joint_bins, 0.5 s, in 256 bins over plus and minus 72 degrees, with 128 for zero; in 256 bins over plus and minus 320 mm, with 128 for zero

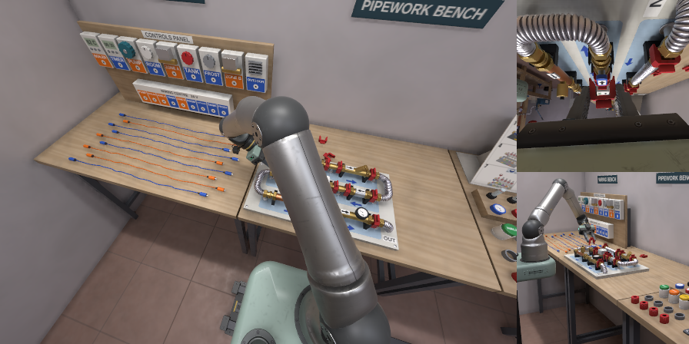R joints -42 48 2 85 -36 88 145, 478 232 118, 0 -78 -63, 100 4 -4, 39. Torso joints 524. Base. Camera 3 170 706, 57 16 -81, 27 -96 0

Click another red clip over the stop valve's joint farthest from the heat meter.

127 132 127 127 130 125 135 0 128 128 128 128
